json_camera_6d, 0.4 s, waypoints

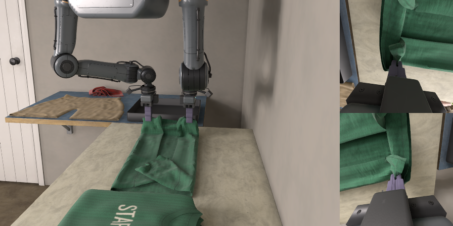R 91 31 1564, 1 94 33, 15 -33 93, 4. L -98 24 1587, 0 94 33, -15 33 -93, 4. Base. Camera 546, 0 -96 -27
{"right": {"position": [0.091, 0.031, 1.564], "rotation": [-0.989, -0.041, 0.142, 0.148, -0.330, 0.932], "gripper": 0.004}, "left": {"position": [-0.098, 0.024, 1.587], "rotation": [0.989, 0.045, -0.144, -0.151, 0.328, -0.932], "gripper": 0.004}, "base": [0.000, 0.000, 0.000]}

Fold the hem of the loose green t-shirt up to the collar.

{"right": {"position": [0.088, 0.010, 1.525], "rotation": [-0.988, -0.046, 0.146, 0.153, -0.352, 0.923], "gripper": 0.002}, "left": {"position": [-0.102, 0.003, 1.548], "rotation": [0.988, 0.051, -0.149, -0.157, 0.352, -0.923], "gripper": 0.000}, "base": [0.000, 0.000, 0.000]}
